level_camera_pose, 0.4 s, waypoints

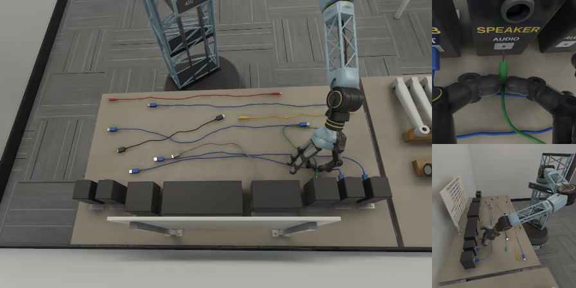R 317 931 265, -20 74 -64, -98 -13 16, 4, tips 0 -15 159, 30 94 177, 0 12 161, -30 94 177. Base. Camera 976, -7 92 38, 100 7 0
R579733316480574436402487516004t500500500i500500500m500500500r500500500 B500500500

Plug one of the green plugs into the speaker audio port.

R579733315480574436402488516000t500507495i500499500m500487492r500498501
